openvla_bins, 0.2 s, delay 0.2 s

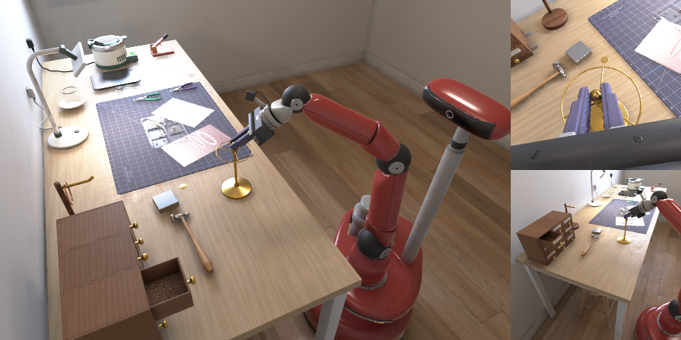R -60 -78 1067, -76 51 40, -4 -65 76, 15. Camera 822, -1 -76 -65

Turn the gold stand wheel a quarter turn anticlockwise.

128 128 128 127 104 108 29
